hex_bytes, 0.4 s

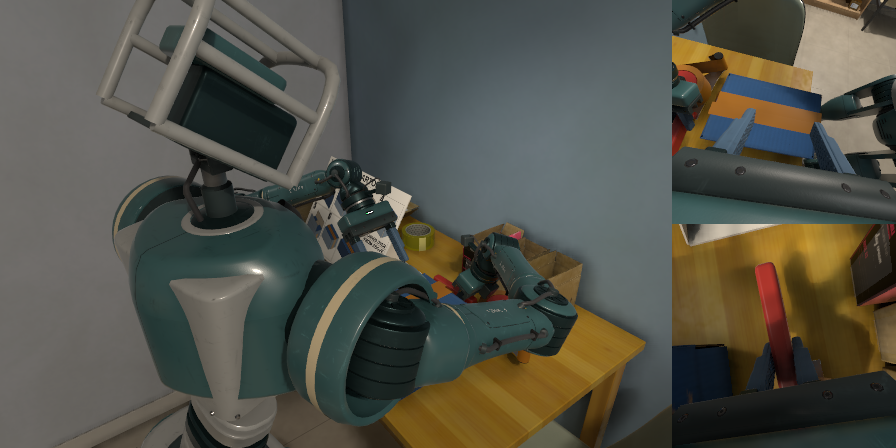R 262 696 885, -24 90 37, 84 -1 55, 22. L 68 499 763, 37 73 -57, -85 0 -53, 70. Base. Camera 756, -3 46 88, 100 7 0

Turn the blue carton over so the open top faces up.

7727FC97F800800800FF38008008008008008005C4800800800
